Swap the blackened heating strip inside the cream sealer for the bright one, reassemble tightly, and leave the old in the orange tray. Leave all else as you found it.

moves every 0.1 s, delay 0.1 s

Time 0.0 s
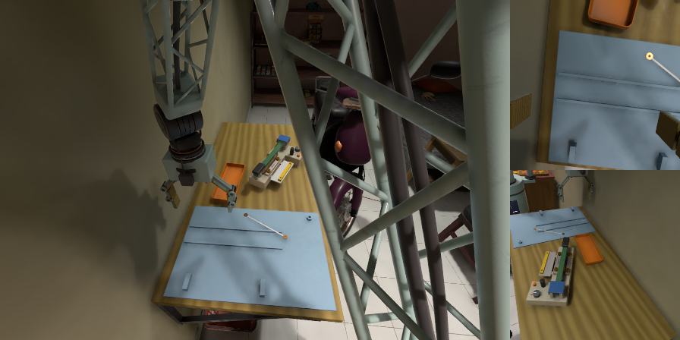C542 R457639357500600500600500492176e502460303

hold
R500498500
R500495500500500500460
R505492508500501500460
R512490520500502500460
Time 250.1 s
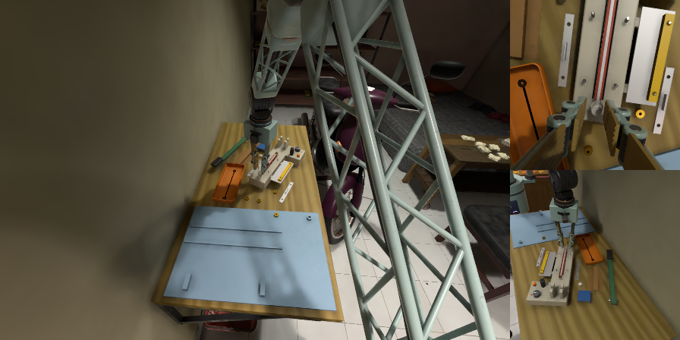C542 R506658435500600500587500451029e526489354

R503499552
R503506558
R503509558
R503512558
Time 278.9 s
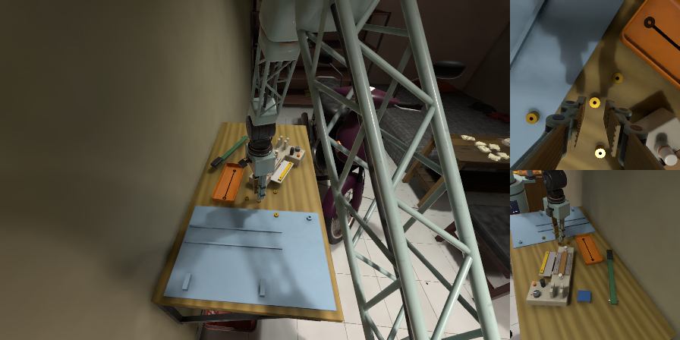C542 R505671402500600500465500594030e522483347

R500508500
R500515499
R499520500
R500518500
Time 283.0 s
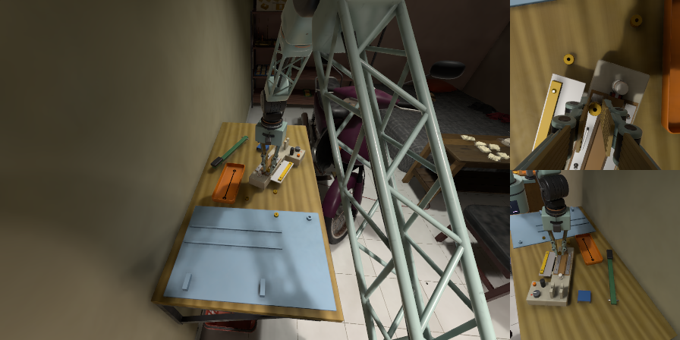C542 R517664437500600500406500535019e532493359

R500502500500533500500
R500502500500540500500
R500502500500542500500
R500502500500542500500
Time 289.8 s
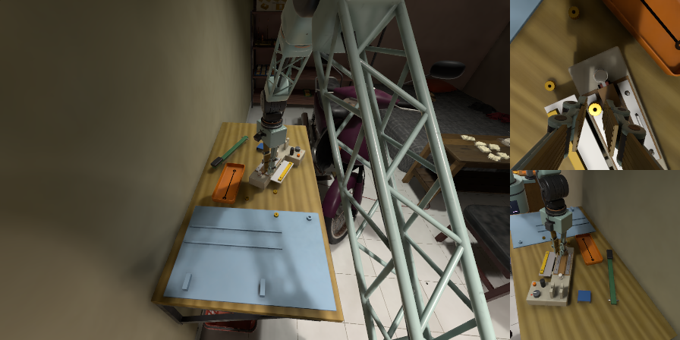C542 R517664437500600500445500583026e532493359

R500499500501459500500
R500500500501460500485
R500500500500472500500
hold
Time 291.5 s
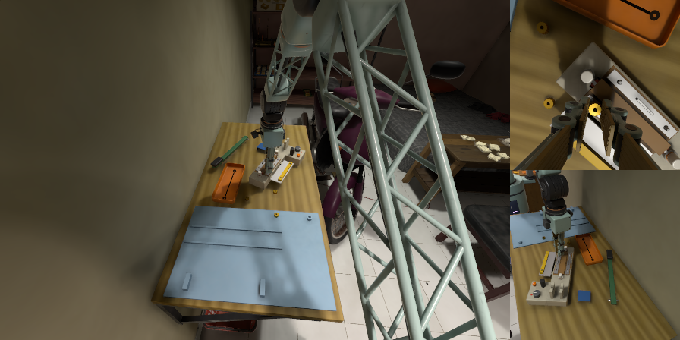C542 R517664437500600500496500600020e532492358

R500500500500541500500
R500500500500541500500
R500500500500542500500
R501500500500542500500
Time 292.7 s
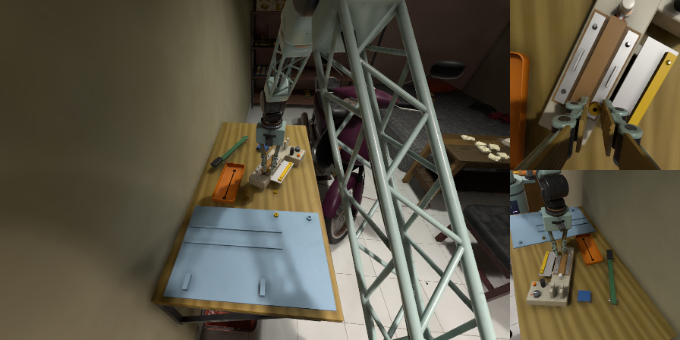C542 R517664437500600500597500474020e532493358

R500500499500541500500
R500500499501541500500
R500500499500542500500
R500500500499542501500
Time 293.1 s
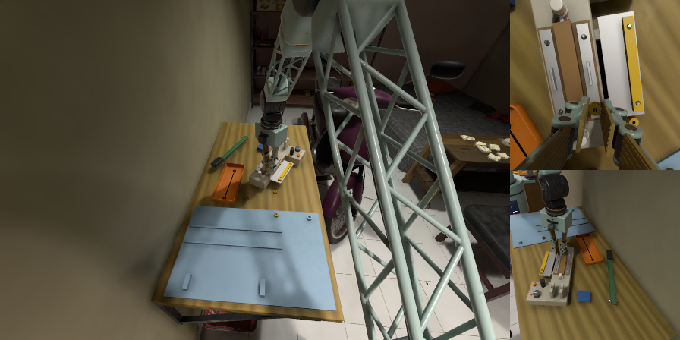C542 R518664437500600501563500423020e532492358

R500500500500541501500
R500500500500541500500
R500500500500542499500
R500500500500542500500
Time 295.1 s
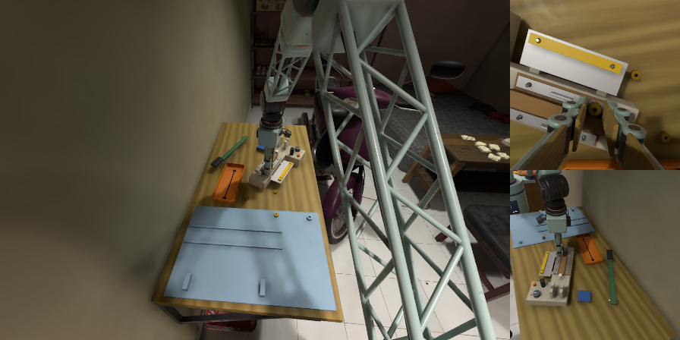C542 R518664437500600500476500403027e532493359

R500500500500458500500
R500500500500458500500
R500500500500459500500
R500500500500459500500
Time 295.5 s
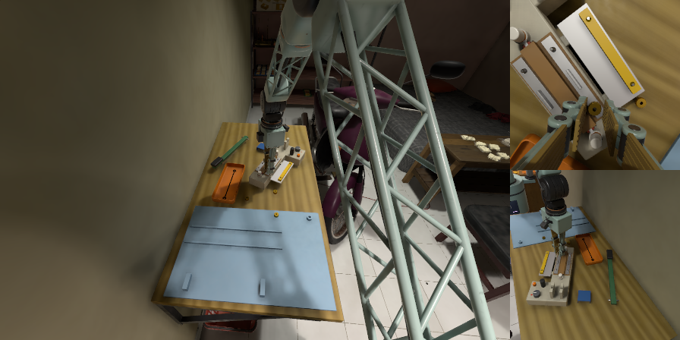C542 R518664437500600500537500407027e532493359

R500500500500458500500
R500500500500458500500
R500500500500459500500
R500499500500459500500
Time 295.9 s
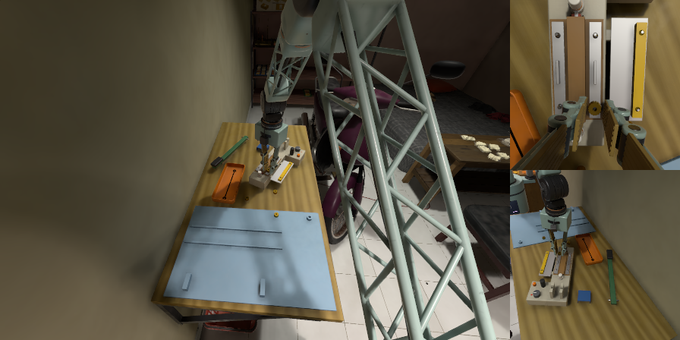C542 R517664437500600500584500446027e532493359

R500499500500458500500
R500500500500458500500
R500501500500459500500
R500500500500459500500
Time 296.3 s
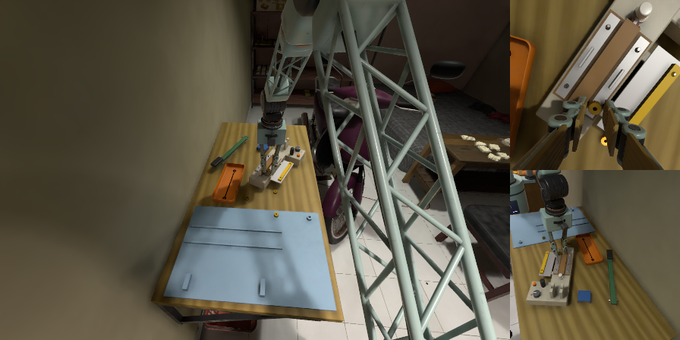C542 R517664437500600500600500506027e532493359

R500499500500458500500
R500500500500458500500
R500500500500459500500
R500500500500459500500
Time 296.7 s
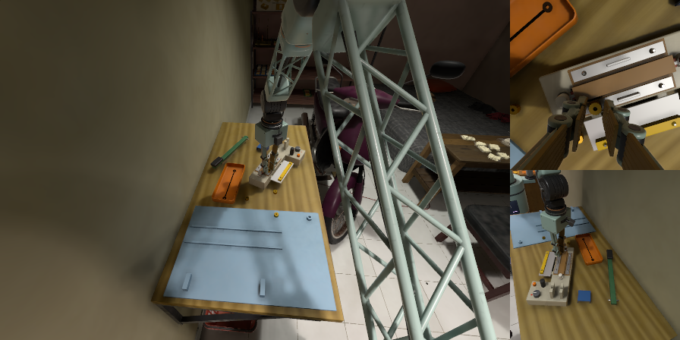C542 R517664437500600500578500563027e532493359

R500500500500459500500
R500500500500458500500
R500500500500458500500
R500500500501458500500
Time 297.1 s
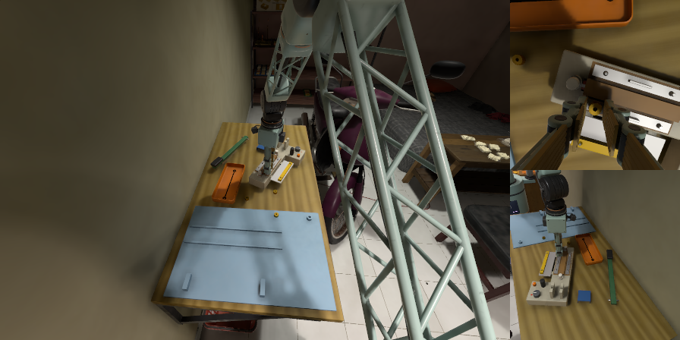C542 R517664437500600500527500596027e532493359

R500500500501459500500
R500500500500459500500
R500500501500459500500
R500500500500458500500
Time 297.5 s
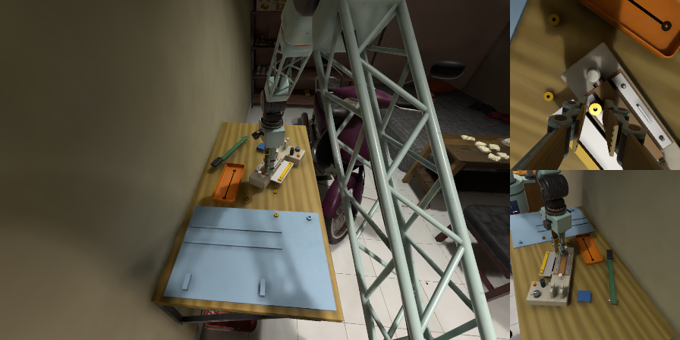C542 R517664437500600500466500594027e532492359

R500500499500458500500
R500500500500459500500
R500500501500460500485
R500499500500472500500
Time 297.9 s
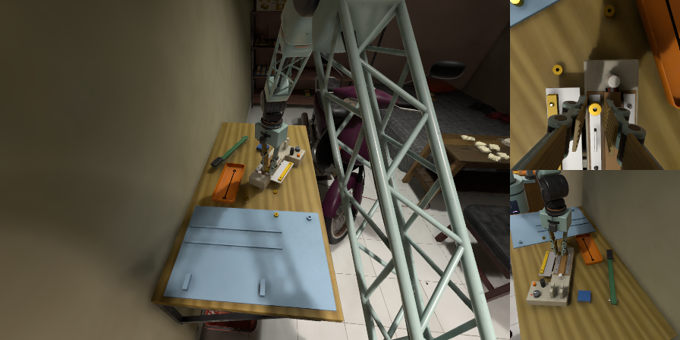C542 R517664437500600500417500556027e532493359

R500500500500489500500
hold
hold
hold
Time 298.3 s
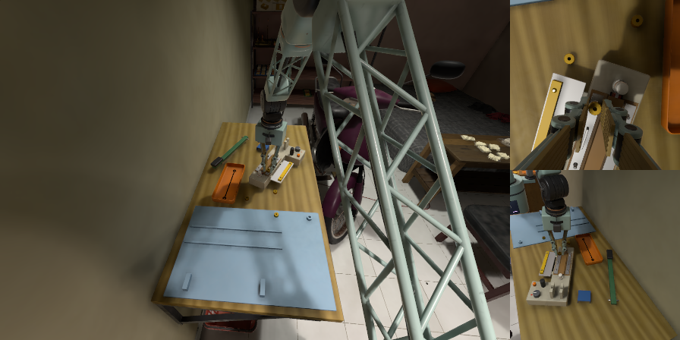C542 R517664437500600500406500534020e532493359

R500501500500501500500
R500501500500514500500
R500501500500531500500
R500501500500540500500
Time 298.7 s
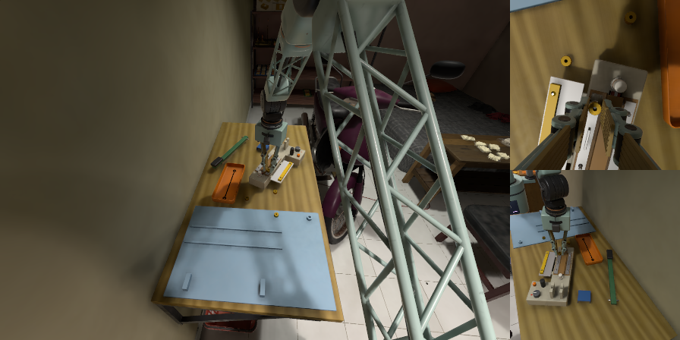C542 R517664437500600500412500547020e532493359

R500501500500542500500
R500501500500542500500
R500501500500542500500
R500501500500541500500
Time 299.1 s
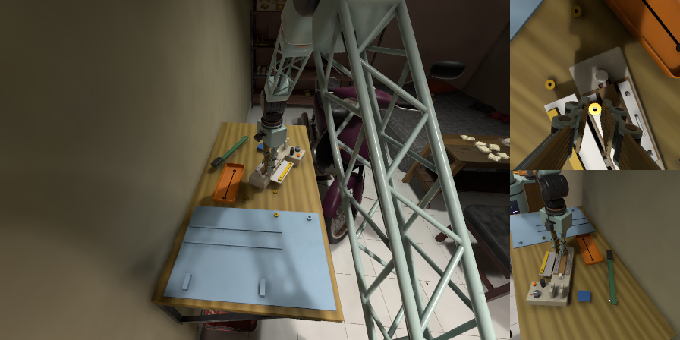C542 R517664437500600500456500590020e532493359

R500501500500541500500
R500501500500542500500
R500501500500542500500
R500501500500542500500
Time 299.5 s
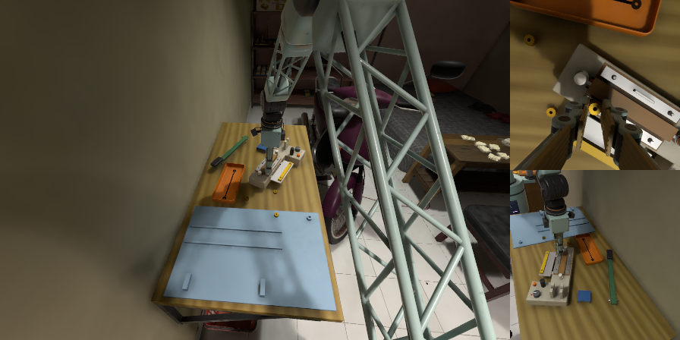C542 R517664437500600500517500599020e532493359

R500501500500541500500
R500501500500541500500
R500501500500541500500
R500501500500542500500
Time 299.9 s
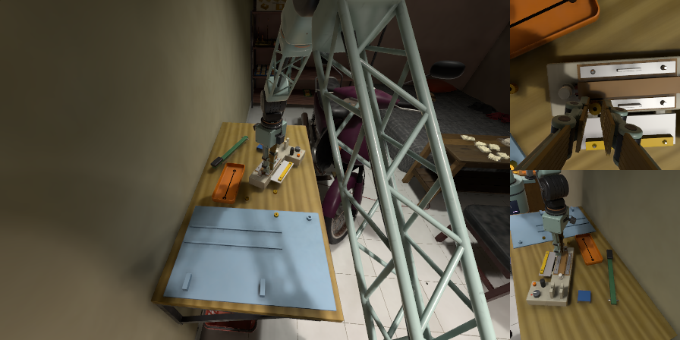C542 R517664437500600500571500571020e532493358

R500501500500542500500
R500501500500541500500
R500501500500541500500
R500501500500542500500
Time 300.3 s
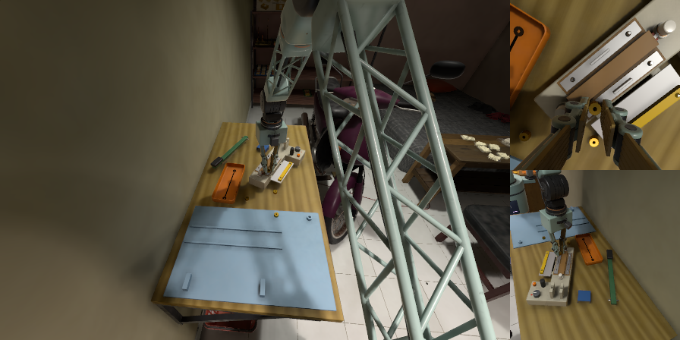C542 R517664437500600500599500516020e532493359

R500501500500542500500
R500501500500542500500
R500501500500541500500
R500501500500541500500
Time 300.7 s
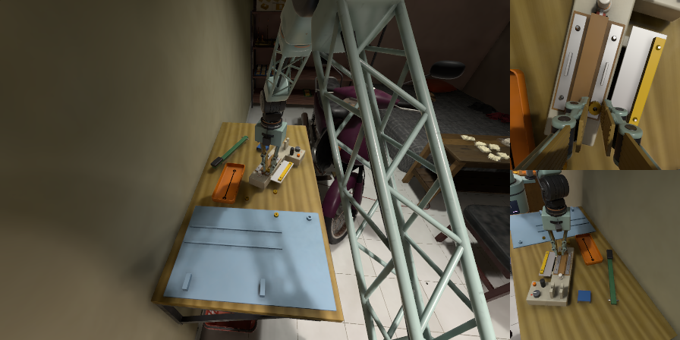C542 R517664437500600500589500455020e532493359

R500501500500541500500
R500501500500542500500
R500501500500542500500
R500501500500542500500
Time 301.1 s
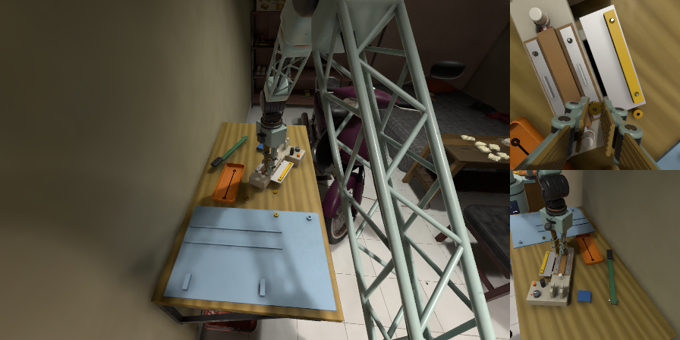C542 R517664437500600500546500411020e532493359

R500501500500541500500
R500501500500541500500
R500501500500542500500
R500501500500542500500
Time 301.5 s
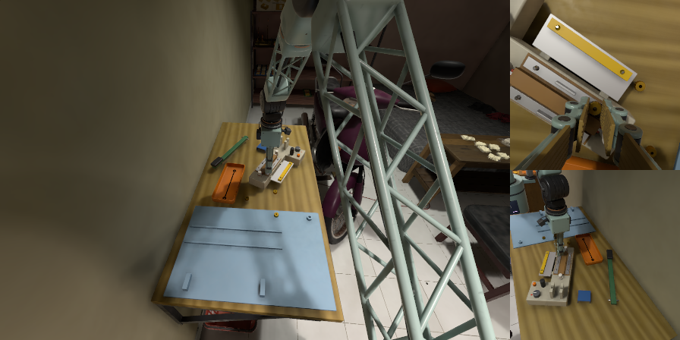C542 R517664437500600500486500401020e532493359

R500501500500541500500
R500501500500541500500
R500501500500536500510
R500501500500521500507
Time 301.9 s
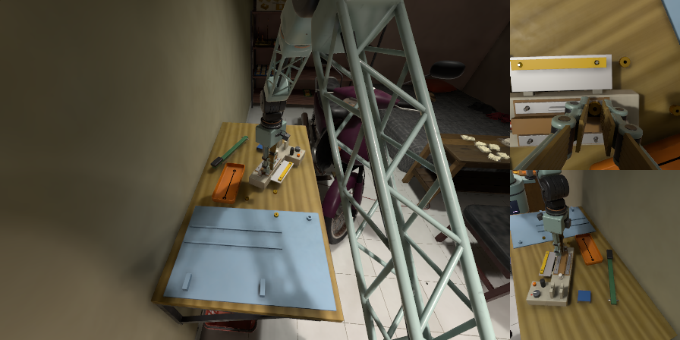C542 R517664437500600500432500427020e532493359

R500500500500507500500
hold
hold
hold
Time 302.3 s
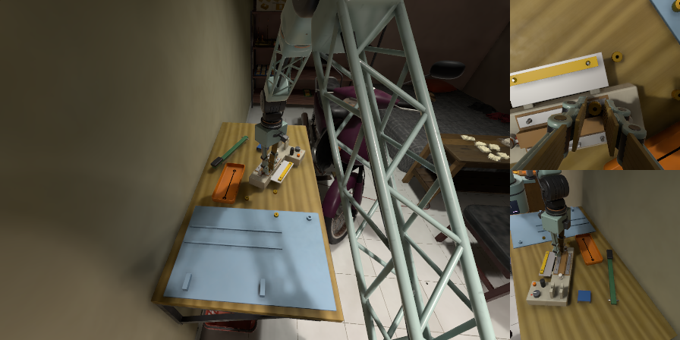C542 R517664437500600500423500436027e532493359

R500500500500482500500
R500500500500465500500
R500500500500459500500
R500500500500458500500
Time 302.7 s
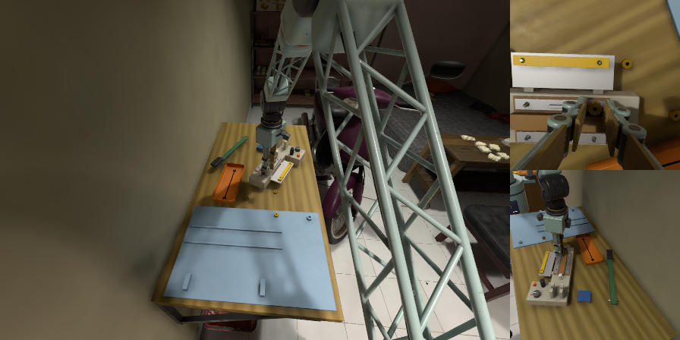C542 R517664437500600500448500414027e532493359

R500500500500458500500
R500500500500458500500
R500500500500459500500
R500500500500459500500
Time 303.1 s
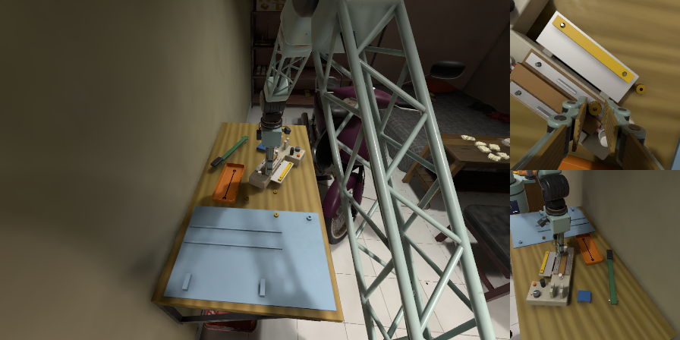C542 R517664437500600500508500400027e532493359

R500500500500458500500
R500500500500458500500
R500500500500459500500
R500500500500459500500
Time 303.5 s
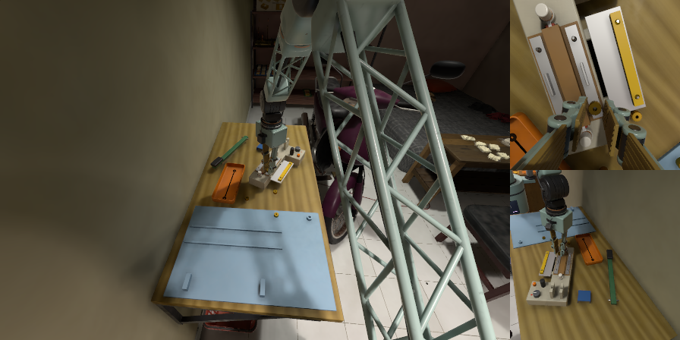C542 R517664437500600500565500424027e532493359

R500500500500458500500
R500500500500458500500
R500500500500459500500
R500500500500459500500
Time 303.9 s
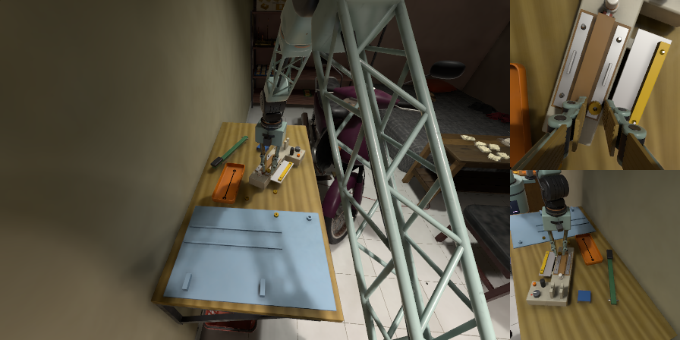C542 R517664437500600500597500476027e532493358

R500500500500458500500
R500500500500458500500
R500500500500459500500
R500500500500459500500
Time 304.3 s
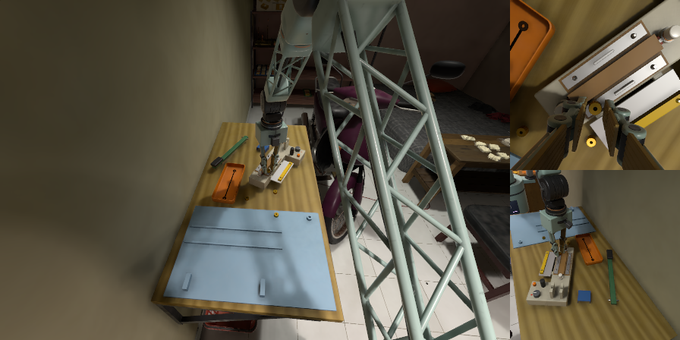C542 R517664437500600500593500537027e532493359

R500500500500459500500
R500500500500458500500
R500500500500458500500
R500500500500459500500
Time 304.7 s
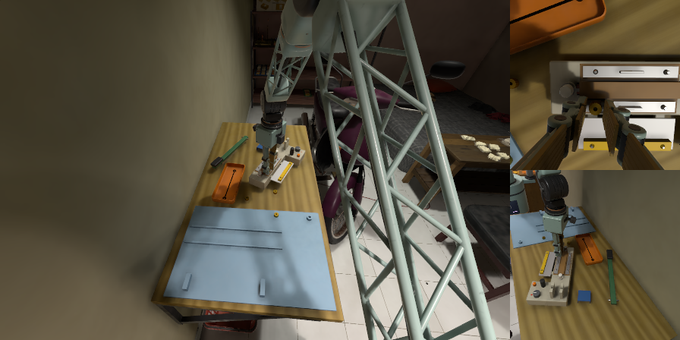C542 R517664437500600500553500585027e532493359

R500500500500459500500
R500500500500458500500
R500500500500458500500
R500500500500458500500
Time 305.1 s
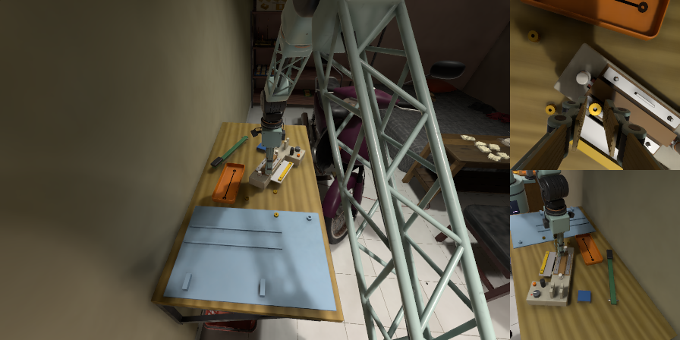C542 R517664437500600500494500600027e532493359

R500500500500459500500
R501500500500459500500
R501500500500459500500
R500500500500459500500
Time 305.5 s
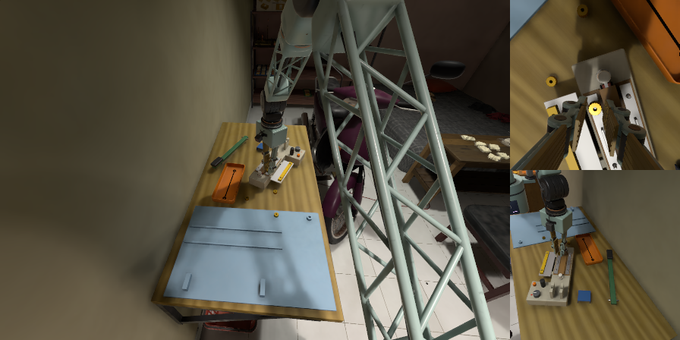C542 R518664437500600500437500578027e532493359

R499500500501458500500
R500500500501466500484
R500499500500483500500
hold
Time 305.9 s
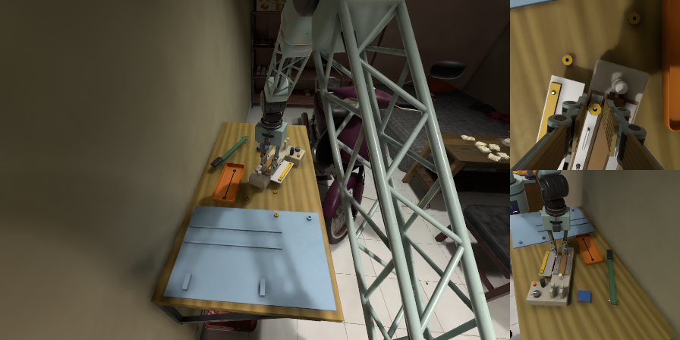C542 R518664437500600500406500535025e532493359

R500500500500500500500
hold
hold
R500500500500508500500
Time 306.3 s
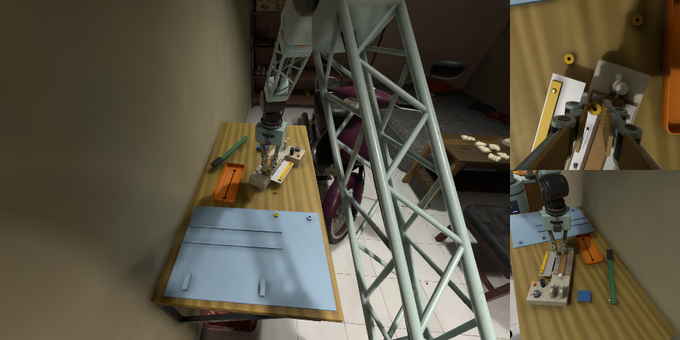C542 R517664437500600500406500534020e532493359

R500500500500524500500
R500500500500537500500
R500500500500541500500
R500500500500542500500
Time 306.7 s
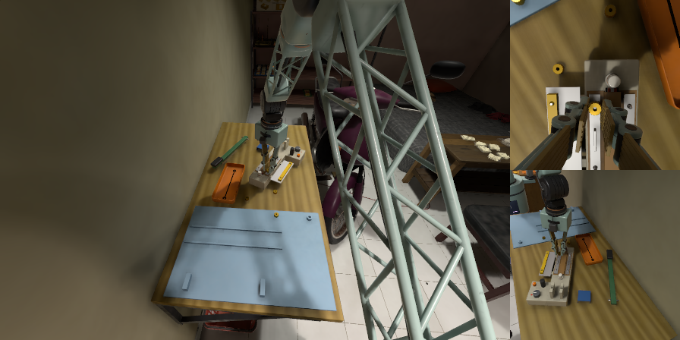C542 R517664437500600500426500567020e532493359

R500500500500542500500
R500500500500541500500
R500500500500541500500
R500500500500542500500
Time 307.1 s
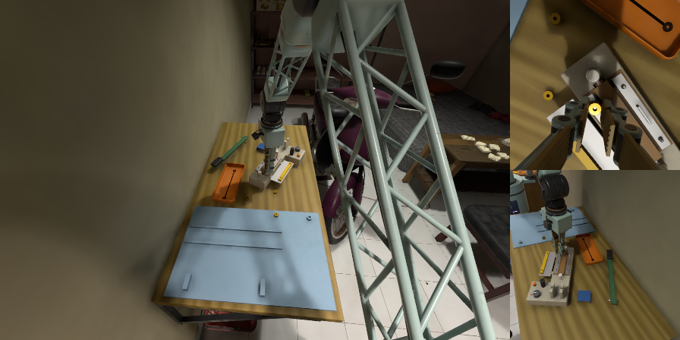C542 R517664437500600500479500598020e532493359

R500500500500542500500
R500500500500541500500
R500500500500541500500
R500500500500542500500
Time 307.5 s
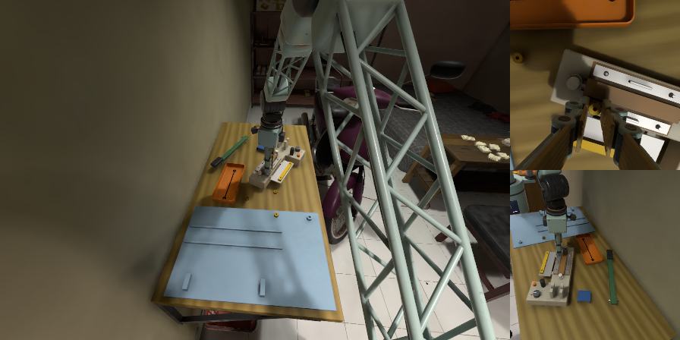C542 R517664437500600500540500592020e532493359

R500500500500542500500
R500500500500542500500
R500500500500541500500
R500500500500541500500
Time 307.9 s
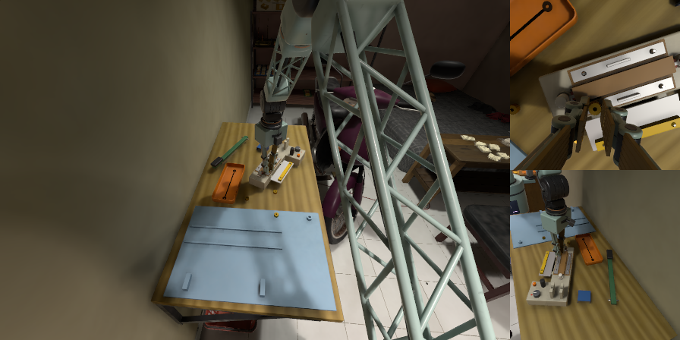C542 R517664437500600500586500551020e532493359

R500500500500542500500
R500500500500542500500
R500500500500541500500
R500500500500541500500
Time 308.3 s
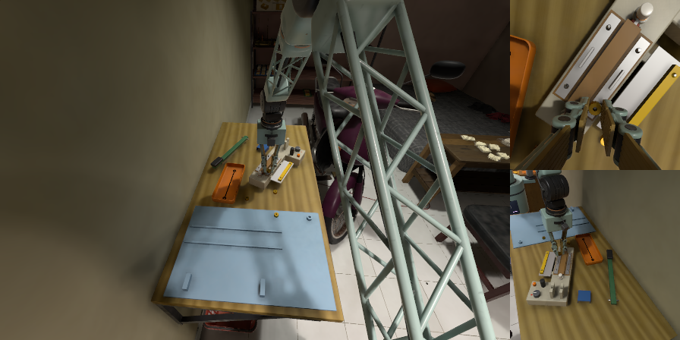C542 R517664437500600500600500491020e532493359

R500500500500542500500
R500500500500542500500
R500500500500542500500
R500500500500541500500
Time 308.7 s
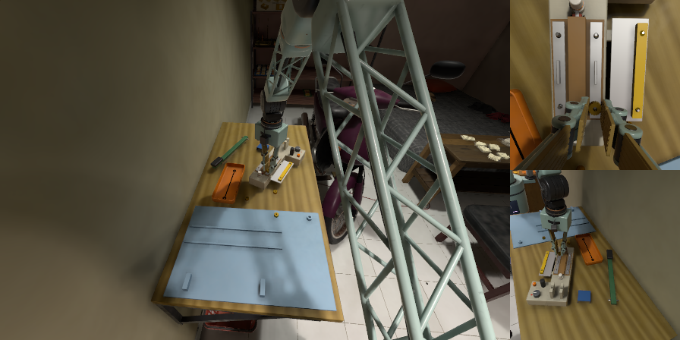C542 R517664437500600500576500434020e532493359

R500500500500541500500
R500500500500541500500
R500500500500542500500
R500500500500542500500
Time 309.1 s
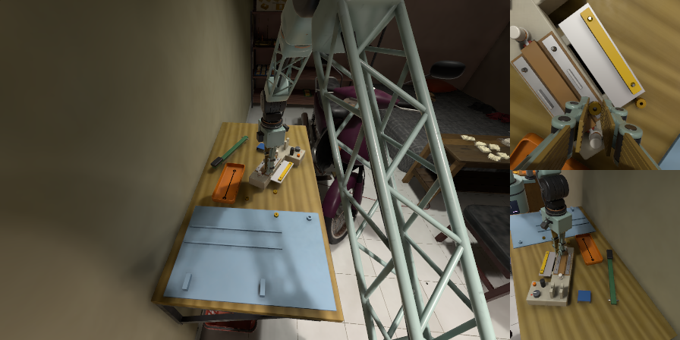C542 R518664437500600500524500403020e532493359

R500500500500542500500
R500500500500541500500
R500500500500541500500
R500500500500542500500
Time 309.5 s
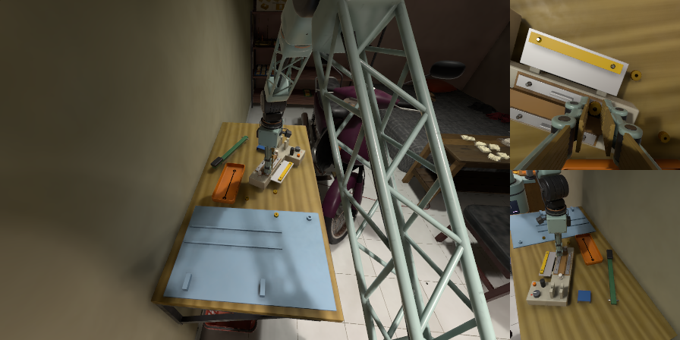C542 R518664437500600500462500407020e532493359

R500500500500541500510
R500500500500527500507
R500500500500511500500
hold
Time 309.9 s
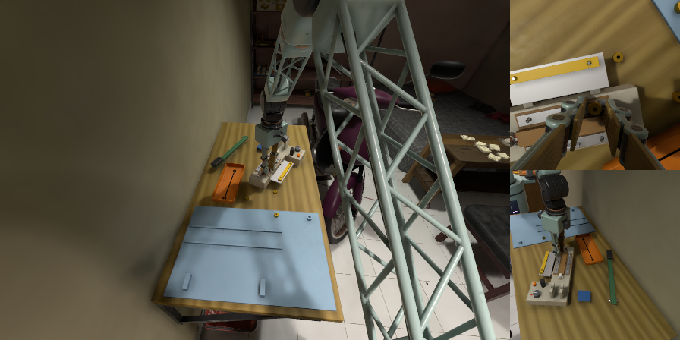C542 R518664437500600500424500435030e532493359

R500500500500498500500
R500500500500486500500
R500500500500470500500
R500500500500461500500
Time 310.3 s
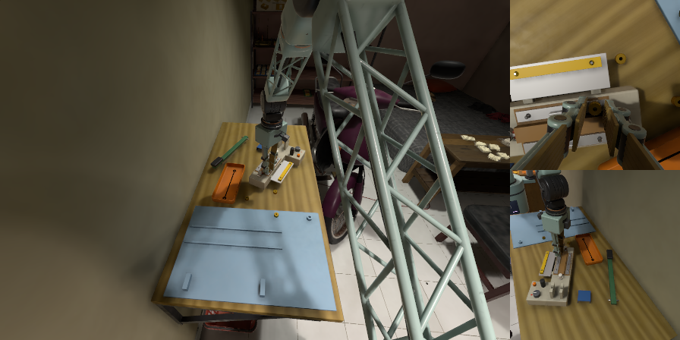C542 R518664437500600500433500426027e532493359

R500500500500460500500
R500500500500460500500
R500500500500459500500
R500500500500459500500
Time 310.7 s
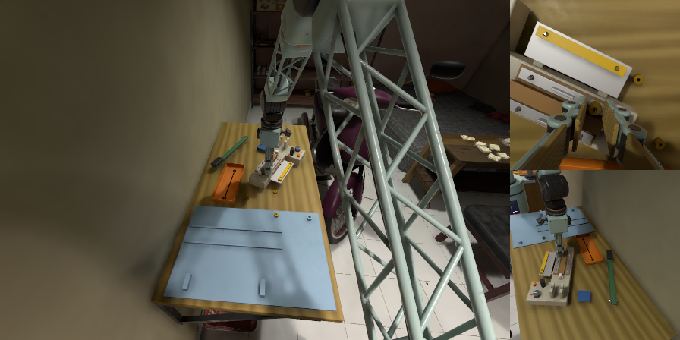C542 R518664437500600500487500401027e532493359

R500500500500460500500
R500500500500460500500
R500500500500460500500
R500500500500460500500
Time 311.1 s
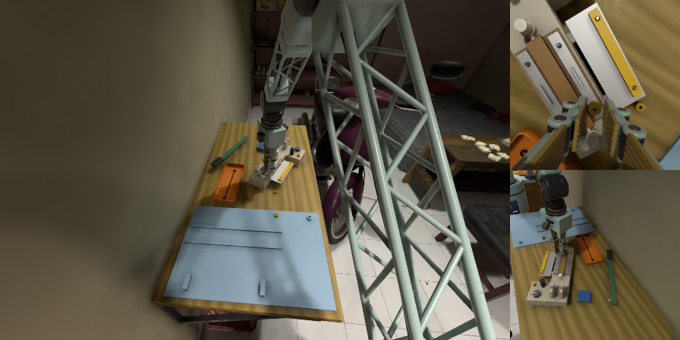C542 R517664437500600500546500411027e532493359

R500500500500460500500
R500499500500460500500
R500499500500460500500
R500500500500460500500
